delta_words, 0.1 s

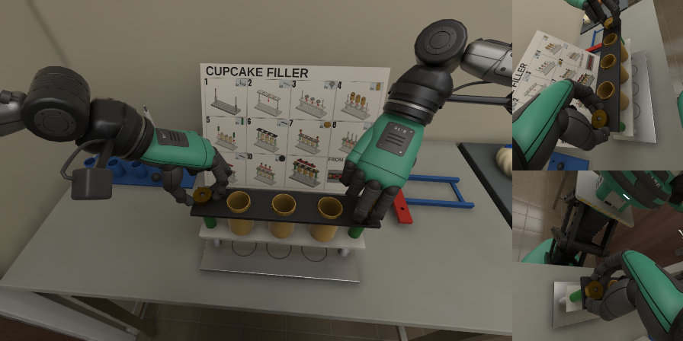R 175 329 219, 0 100 -1, -58 -1 -81, 28, tips 15 25 124, 24 68 125, 6 68 125, -10 40 66, -21 39 60. L -95 330 242, 1 100 0, -92 1 -39, 28, tips 15 -25 124, 23 -68 125, 6 -69 125, -10 -40 66, -21 -39 59. Base. Head 11 43. Camera 1321, -1 75 67, 100 2 0

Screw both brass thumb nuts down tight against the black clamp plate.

R right 0 close 3t500499500i500498500m500496500r500500500l499500499 L right 0 close 17t502483496i499508498m500507498r500500498l501499499 B500500500
